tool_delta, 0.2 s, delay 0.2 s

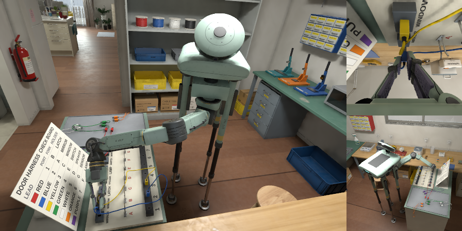R -257 770 492, 19 64 -75, 97 -2 22, 13. Base. Camera 861, 4 54 84, 100 -7 0

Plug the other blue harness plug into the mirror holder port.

R505500507501492498487 B500500500
